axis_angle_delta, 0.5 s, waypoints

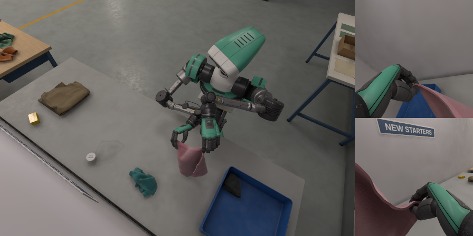R 585 -38 257, 78 27 -57, 52 -78 35, 0, tips 15 42 123, 21 57 125, 4 55 124, -13 51 122, -27 54 110. L 611 98 432, 34 23 -91, -79 -45 -41, 0, tips 16 -42 123, 21 -58 126, 4 -55 124, -12 -52 122, -27 -54 109. Base. Camera 987 130 1161, -52 -24 -82, -49 87 5

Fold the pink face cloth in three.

right position: 0.7 -2.9 1.3; rotation: -0.68 0.46 0.57 16.6; thumb: 0.2 1.2 -0.5; index: 0.0 -0.9 -0.3; middle: 0.0 -0.2 -0.1; ring: 0.0 0.0 0.0; little: 0.0 0.0 0.0
left position: 0.5 0.4 -1.8; rotation: -0.15 0.25 -0.96 9.4; thumb: 0.1 -1.2 -0.5; index: -0.1 0.9 -0.3; middle: 0.0 0.1 0.0; ring: 0.0 0.0 0.0; little: 0.0 0.0 0.0
base: 0.0 0.0 0.0
